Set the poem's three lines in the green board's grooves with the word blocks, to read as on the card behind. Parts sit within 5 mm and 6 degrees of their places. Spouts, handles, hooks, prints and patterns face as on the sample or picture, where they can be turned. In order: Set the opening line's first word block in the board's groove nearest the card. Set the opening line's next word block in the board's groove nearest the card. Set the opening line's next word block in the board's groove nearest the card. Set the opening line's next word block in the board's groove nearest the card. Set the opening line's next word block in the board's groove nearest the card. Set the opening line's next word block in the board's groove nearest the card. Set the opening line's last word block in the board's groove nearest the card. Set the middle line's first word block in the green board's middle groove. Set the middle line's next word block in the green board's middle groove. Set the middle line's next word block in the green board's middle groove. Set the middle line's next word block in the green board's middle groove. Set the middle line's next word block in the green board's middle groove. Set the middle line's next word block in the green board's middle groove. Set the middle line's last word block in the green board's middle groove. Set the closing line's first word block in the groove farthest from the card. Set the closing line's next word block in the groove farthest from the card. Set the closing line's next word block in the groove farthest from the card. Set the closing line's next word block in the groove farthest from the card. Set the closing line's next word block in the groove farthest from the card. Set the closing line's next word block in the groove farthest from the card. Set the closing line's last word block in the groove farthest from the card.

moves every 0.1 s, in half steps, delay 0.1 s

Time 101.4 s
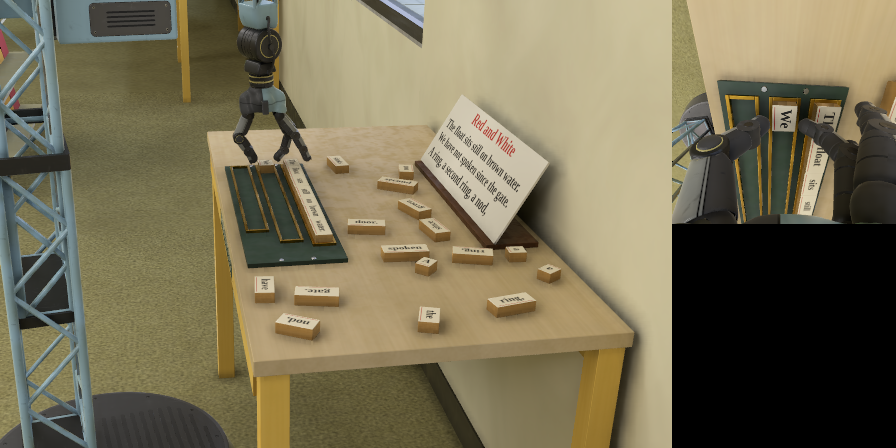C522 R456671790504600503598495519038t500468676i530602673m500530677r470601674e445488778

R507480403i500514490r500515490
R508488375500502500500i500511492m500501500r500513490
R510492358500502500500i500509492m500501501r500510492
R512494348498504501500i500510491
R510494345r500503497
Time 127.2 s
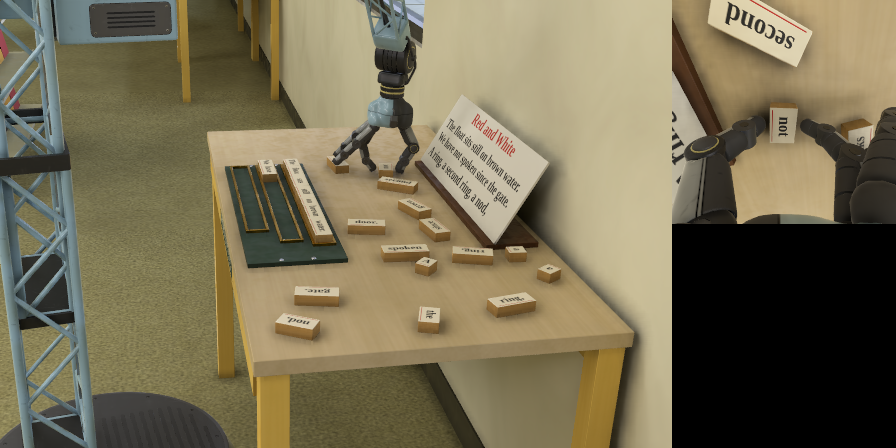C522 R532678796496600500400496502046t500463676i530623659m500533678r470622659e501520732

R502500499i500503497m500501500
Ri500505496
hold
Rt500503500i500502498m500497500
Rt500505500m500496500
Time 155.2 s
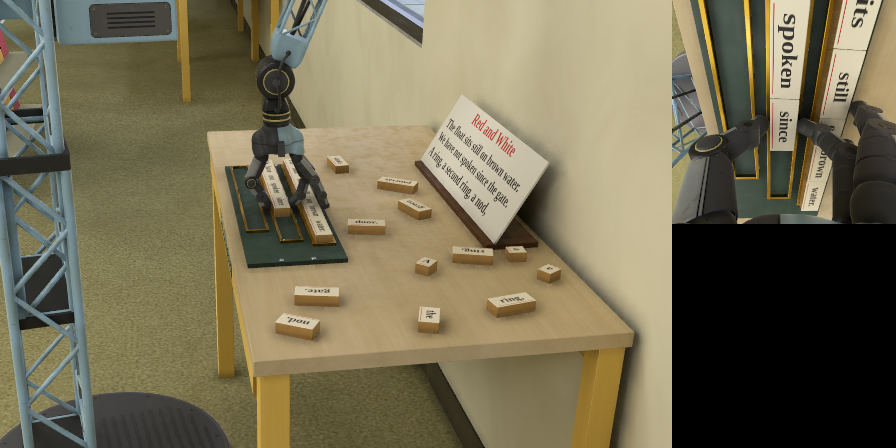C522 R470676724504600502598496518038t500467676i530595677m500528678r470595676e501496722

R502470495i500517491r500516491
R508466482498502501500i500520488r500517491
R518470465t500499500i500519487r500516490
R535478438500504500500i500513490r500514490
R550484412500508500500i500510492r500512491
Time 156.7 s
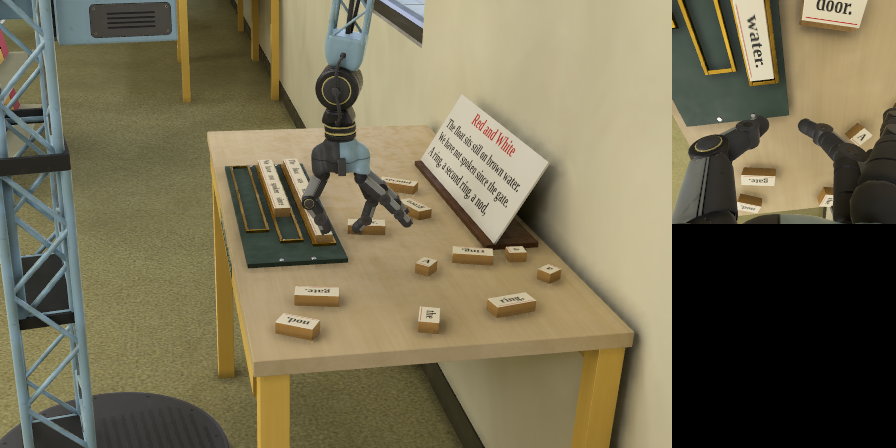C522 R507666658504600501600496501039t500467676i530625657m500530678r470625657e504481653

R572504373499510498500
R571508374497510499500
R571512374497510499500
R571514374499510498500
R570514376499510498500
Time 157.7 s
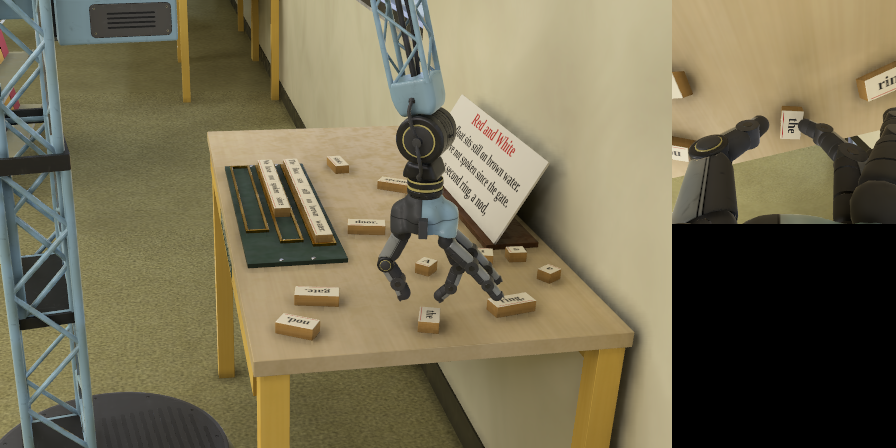C522 R539671600504600499599496486039t500467676i530625657m500530678r470625657e497494618

R505500493
hold
hold
R501500502
Rt500498500m500503500
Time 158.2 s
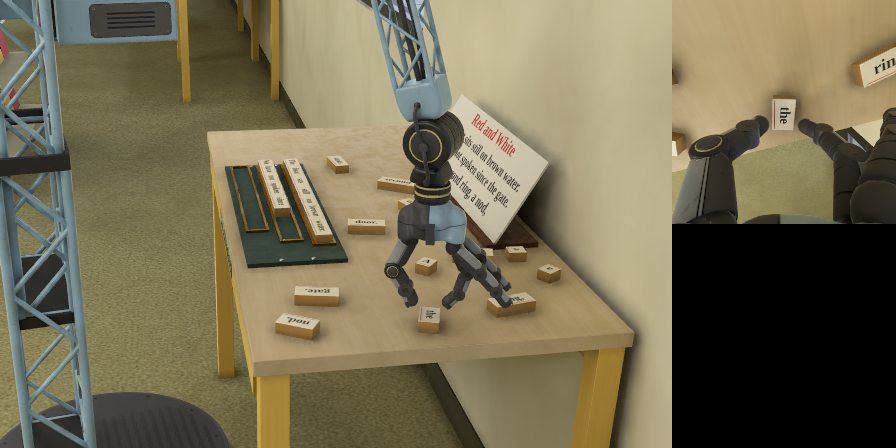C522 R541671597504600499599496486039t500467676i530625657m500530678r470625657e497495616

R502508504t500496500m500504500
R500518504t500497500
R500528504
R501532502
R501528502
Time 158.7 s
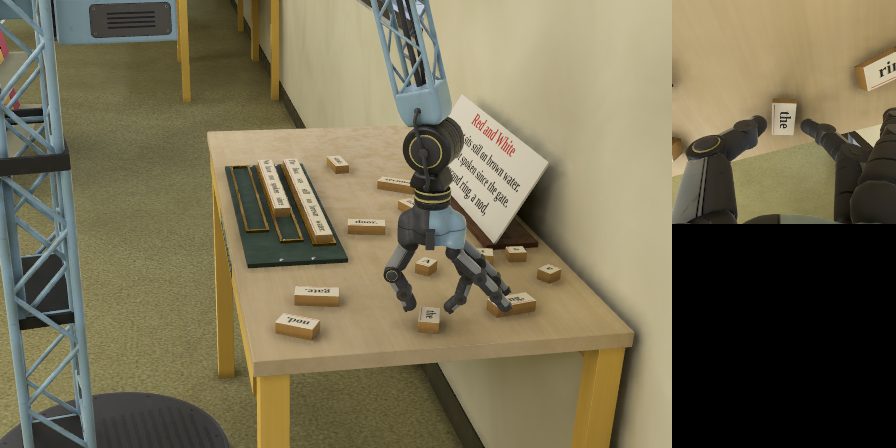C522 R541675597504600499599496486046t500464676i530625657m500534678r470625657e498500616

R499520503
R500510500
hold
hold
hold
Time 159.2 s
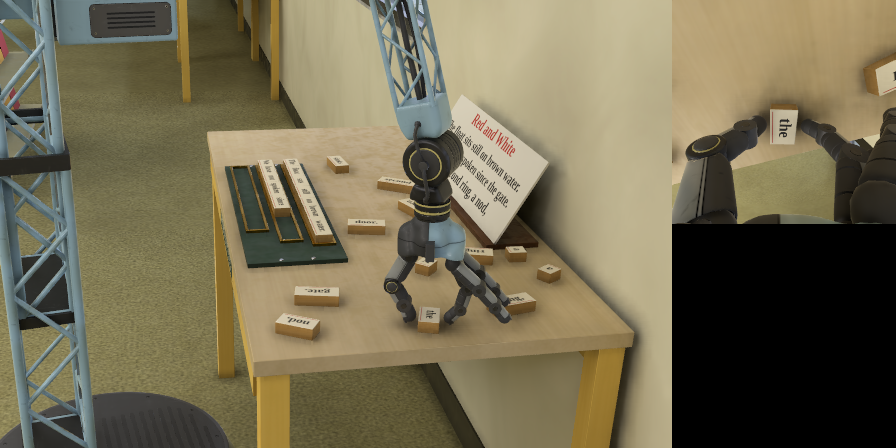C522 R541679597504600499599496486046t500464676i530625657m500534678r470625657e499502616

Rt500501500m500499500
Rt500505500m500496500
hold
Rt500505500m500496500
Rt500505500m500496500
Rt500504500m500496500
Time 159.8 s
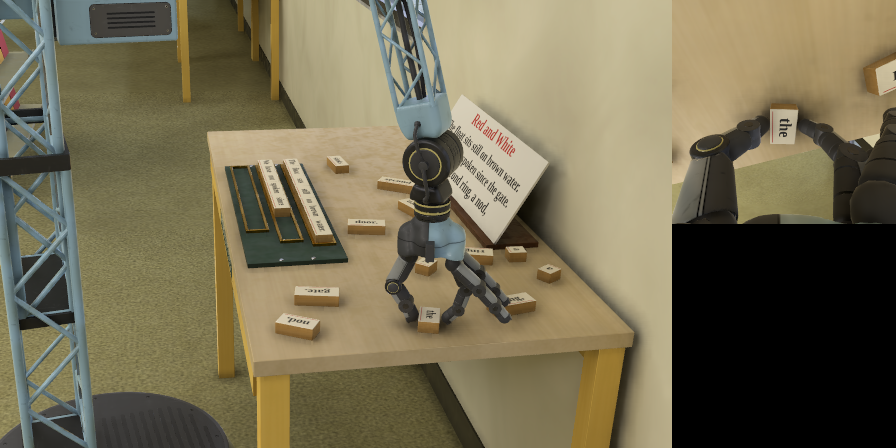C522 R541679597504600499599496486036t500470676i530625657m500529678r470625657e499502616

Rt500504500m500496500
Rt500501500m500498500
Rt500504499i500497503m500494498r500497503
Rt500507498i500493506m500489497r500493506
Rt500508497i500493506m500487496r500493506
R500494500t500509497i500492506m500487496r500492506
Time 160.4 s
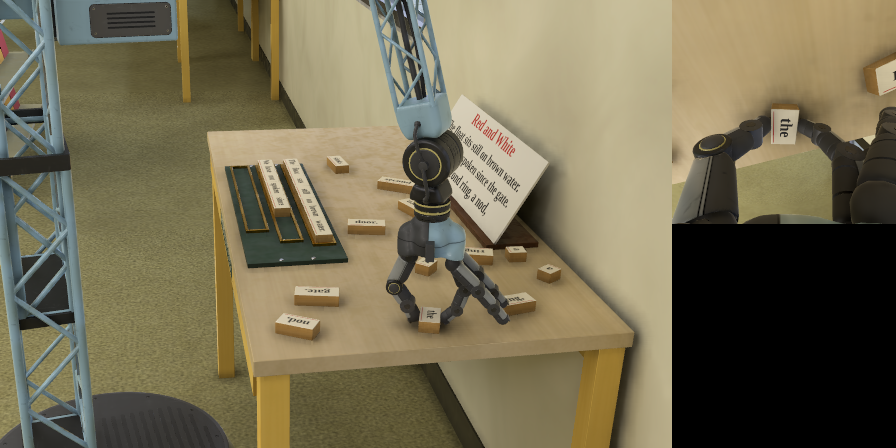C522 R541679597504600499599496486031t500472676i530619662m500527678r470619662e499502616

R498486501i500492506r500492506
R496476505i500492506r500492506
R491470514500498500500t500508498i500492505r500492505
R477468537500496500500i500492505r500492505
R462470561500494500500i500492505r500492505
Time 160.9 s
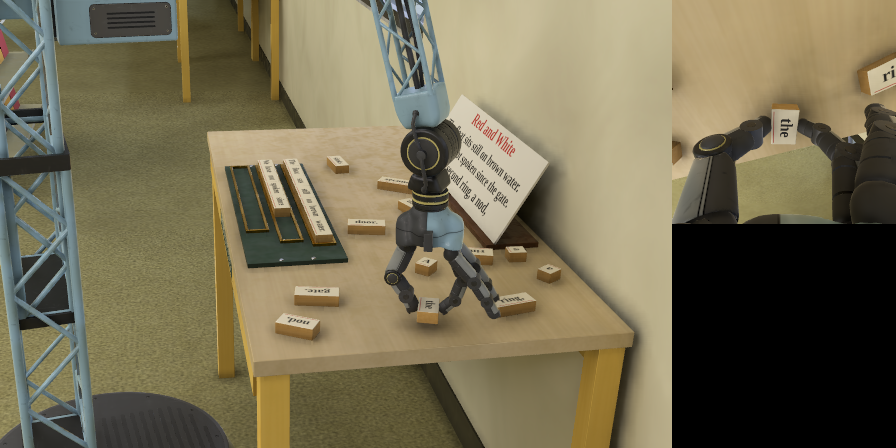C522 R540674599505600499599495486031t500472675i530608669m500527677r470608669e498498617

R443478589500492500500i500492505r500492505
R430486610501490502500
R421492624501490502500
R420492627501490502500
R419494628501488502500
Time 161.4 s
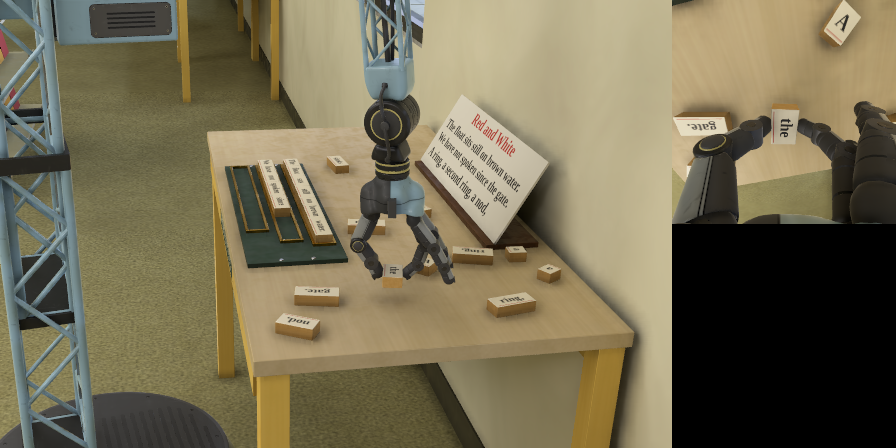C522 R522669628505600500600495495031t500472675i530599675m500527677r470600675e501486633

R420494629501488502500
R420496629500488500500
R420496629500488500500e520496596
R419496628501490502500e516500598
R419496628501490502500e515504603
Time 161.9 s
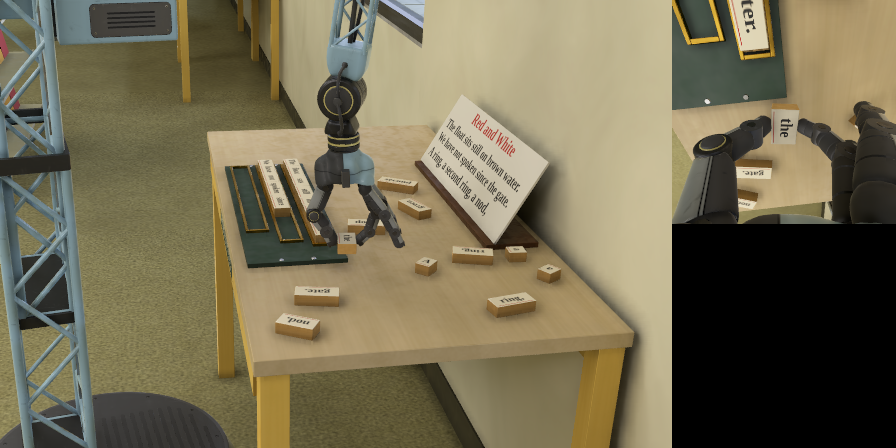C522 R501668661505600500600495505031t500472675i530599675m500527677r470599675e506483658

R420500629501488502500e512510616
R420500629501488502500
R420502627501488502500
R423500618501490502500
R434502601501490502500
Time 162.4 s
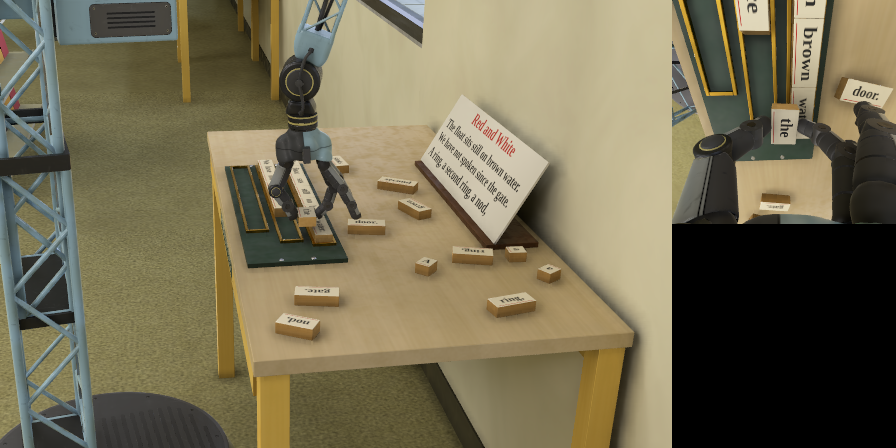C522 R481668693504600501599496515031t500472675i530599675m500527677r470599675e507487690

R448502580500492500500
R467500552
R483500527
R496500509
hold
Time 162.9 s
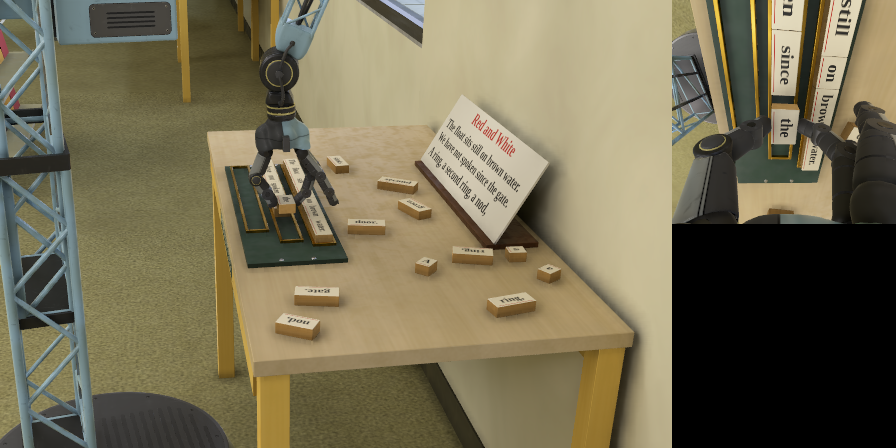C522 R473668706504600501598496518031t500472675i530599675m500527677r470599675e505489704

hold
hold
hold
hold
R502500499
hold
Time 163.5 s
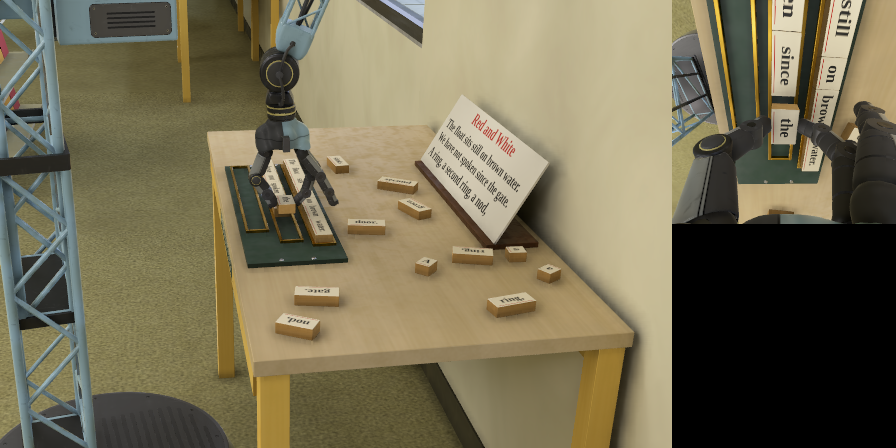C522 R473668706504600501598496519031t500472675i530599675m500527677r470599675e505489704

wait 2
R498506501
R495514503
R495522503502500499500
R496524505
R497522504
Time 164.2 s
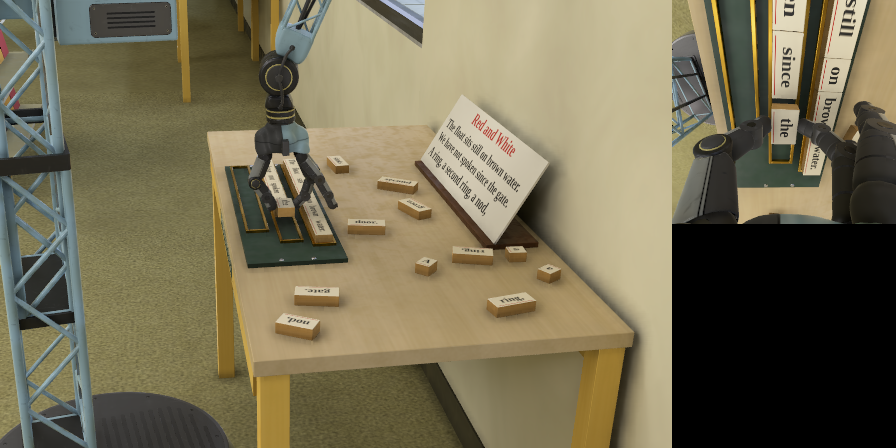C522 R473671706504600501598495518031t500472675i530599675m500527677r470599675e507494704

R498518505
R500514504
R499512503
R500510500
R500508500
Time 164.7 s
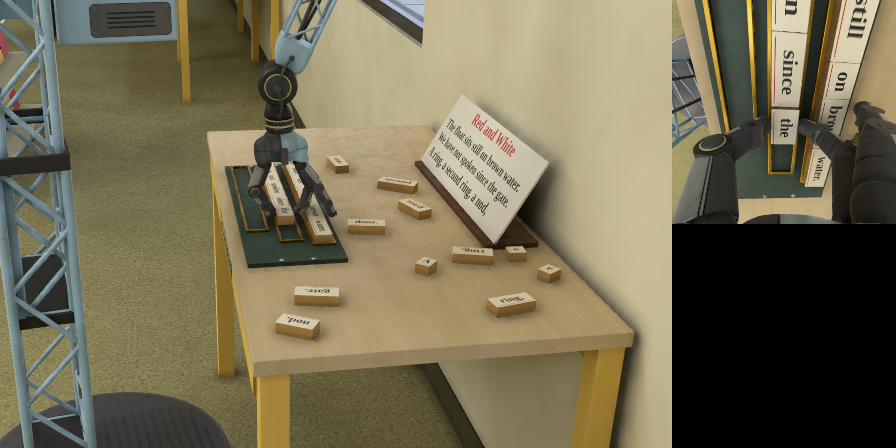C522 R472676707504600502598495518031t500472675i530599675m500527677r470599675e508498705

R500504500
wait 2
R500502500t500504499m500493499
Rt500499500m500499500
Rm500501500
Rt500499500
Rt500499500m500501500
Rt500499500
Rt500498500m500501500
Rm500502500
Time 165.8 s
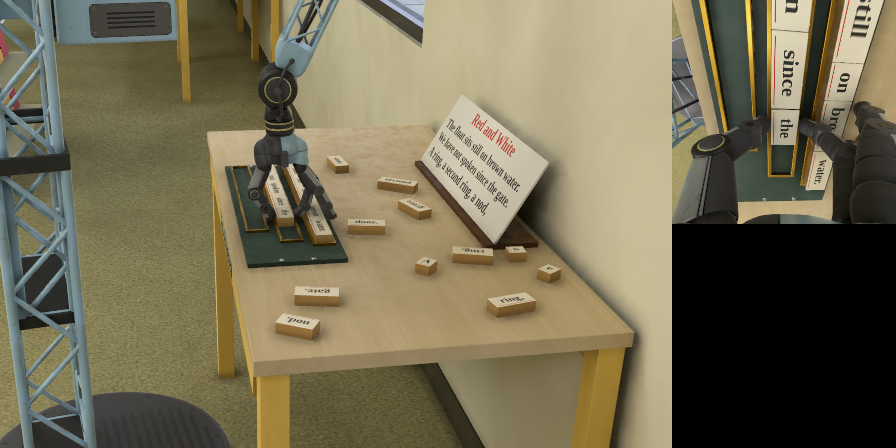C522 R472677707505600502598495518036t500469676i530599675m500528678r470599675e508499705

R500496500
R500490500
R500482500i500502499r500502499
R499474498t500499500i500513492r500513492
R502468487500506500500i500514491r500519488
R506466469500518500500i500514491r500518487
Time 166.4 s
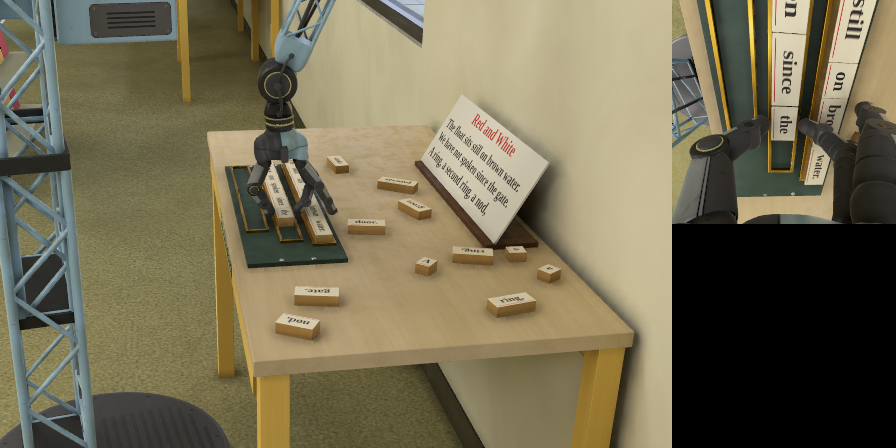C522 R472672707505600502598495518039t500468676i530606671m500530678r470607671e507493703

R514470441500534500500i500513490r500512491e506464431
R521478407500552500500i500511491r500508494e507472419
R529484380500568500500i500505496e506476413
R529490364501578502500i500505496r500502498e504480405
R533494358499582503500i500505496e501484400
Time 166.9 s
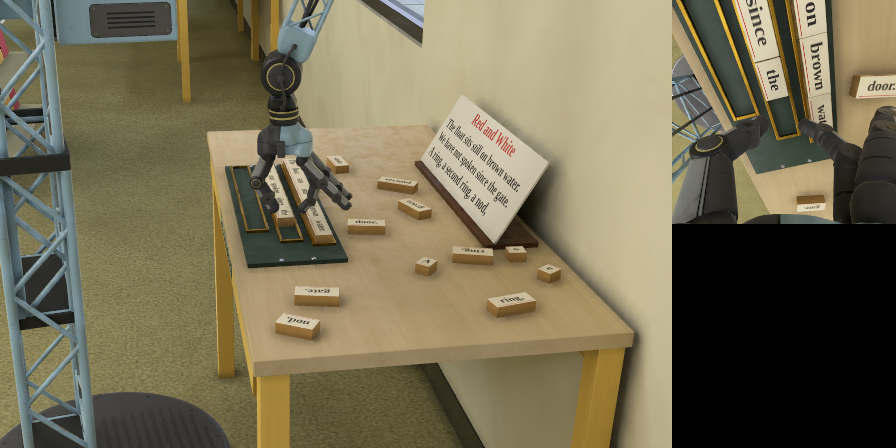C522 R477666686505600500597495476039t500468676i530621660m500530678r470623659e508486683

R533496355498582501500r500502498e497486397
R532498356498582501500r500503497e493490397
R532504356500582500500e491496398
R532510356500584500500e487502391
R533518355497584499500r500504496e483510384
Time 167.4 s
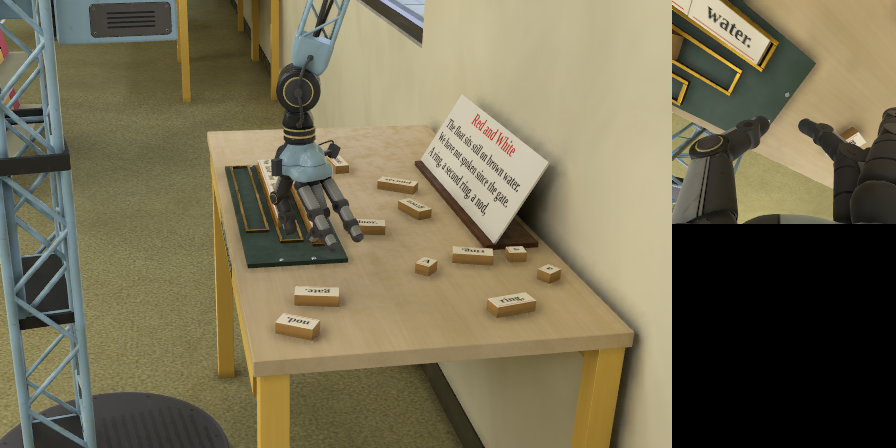C522 R485666649502600498556497417039t500468676i530625657m500530678r470622659e506484654

R530522361498578501500e478514383
R526520384498566501500
R520512414499550498500
R512506450499530498500
R506502477499514498500
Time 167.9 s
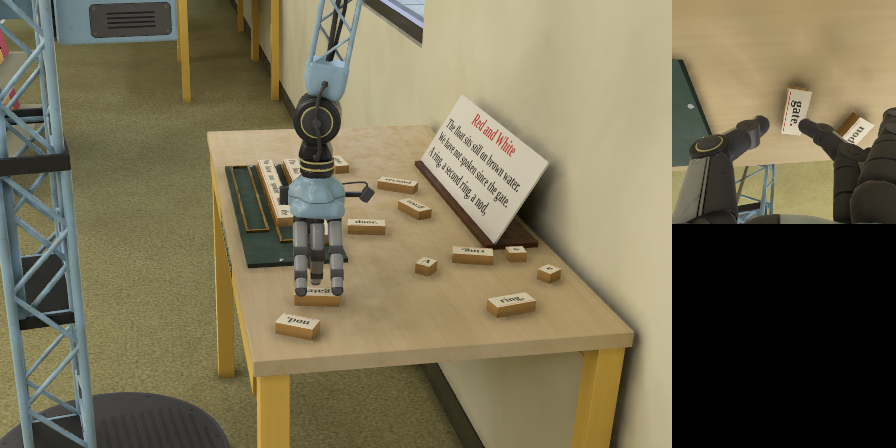C522 R492671619500600496501496400039t500468676i530625657m500530678r470622659e500486629

R503500494
hold
hold
hold
hold
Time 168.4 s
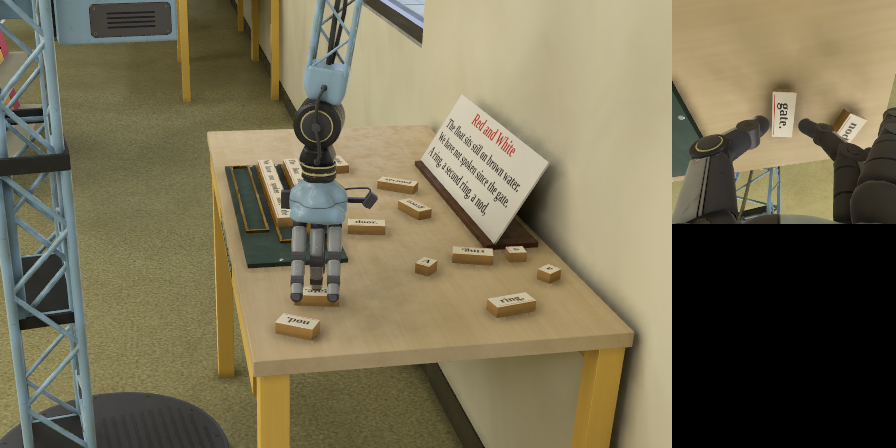C522 R492671618500600496498496400039t500468676i530625657m500530678r470622659e499486628

hold
R499500503
hold
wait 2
R500510500t500497500m500503500
R502520499499502503500t500496500m500504500
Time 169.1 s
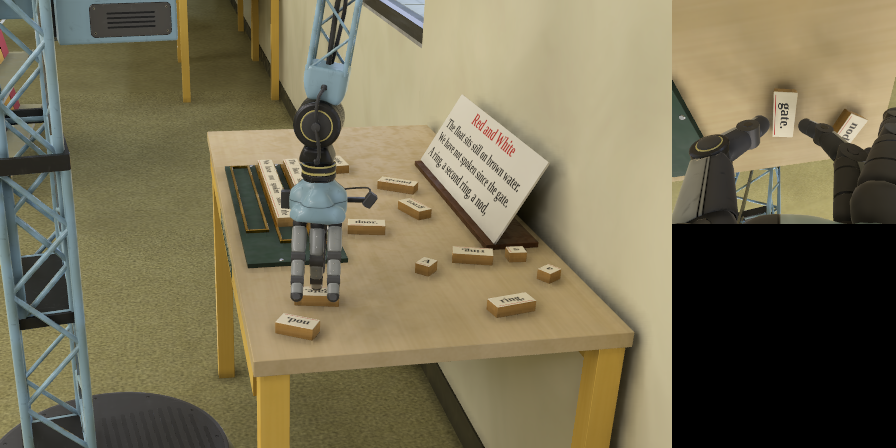C522 R492671618500600496498496400039t500468676i530625657m500530678r470622659e500487628

R501530497
R501532497
R499528498
R499520498
hold
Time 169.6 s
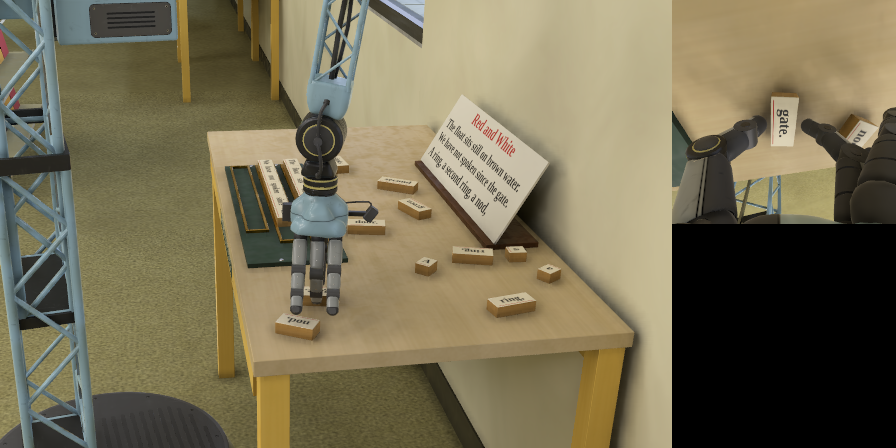C522 R492677617499600496497496400047t500464676i530625657m500534678r470622659e502493628

R500502500
hold
hold
Rt500503500m500497500r500503497
Rt500505500m500495500
hold
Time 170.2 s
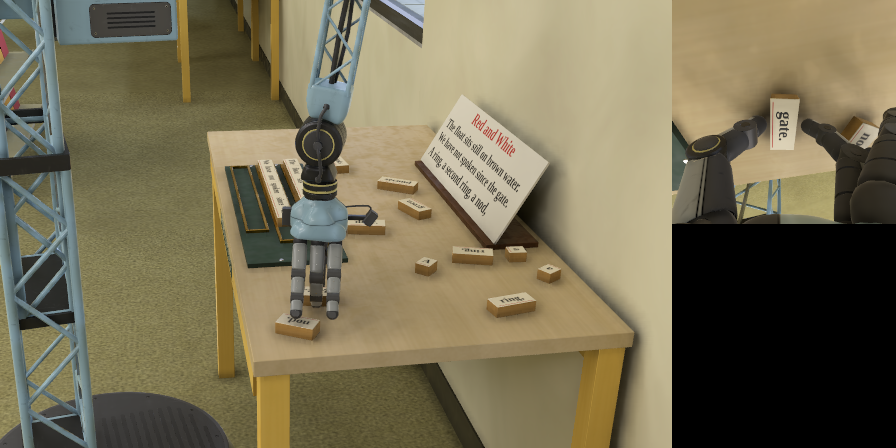C522 R492679617499600496497496400044t500465676i530625657m500533678r470622660e502494628

Rt500505500m500496500r500503497
Rt500505500m500496500
Rt500505500m500496500
Rt500501500m500496500
Rt500502499i500499501m500496499r500503497
